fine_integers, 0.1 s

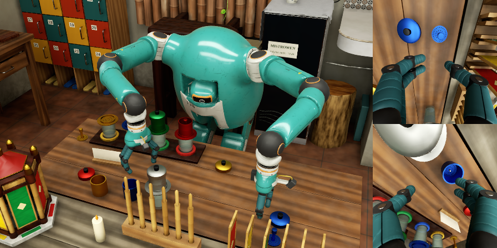R 592 -4 883, 0 0 -100, 84 -55 0, 76, tips 0 -47 145, 12 46 147, -12 46 147. L 595 431 871, 1 0 -100, 99 11 1, 36, tips 0 27 145, 12 -25 147, -12 -26 146. Base. Camera 1443 648 1723, -74 -41 -54, -47 88 -2
59194,-367,88289,-27608,-14898,12,7561,0,-4689,14545,1152,4590,14672,-1152,4574,14673,59455,43098,87113,20891,23345,47,3573,0,2729,14541,1151,-2542,14651,-1152,-2566,14644,0,0,0

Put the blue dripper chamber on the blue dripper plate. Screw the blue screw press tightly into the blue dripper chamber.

62250,-1924,86289,-27976,-14318,-95,7576,0,-4718,14545,1152,4552,14658,-1151,4559,14656,60051,46448,85313,19642,24408,55,3570,0,2674,14561,1152,-2578,14659,-1152,-2602,14652,-1,1,0
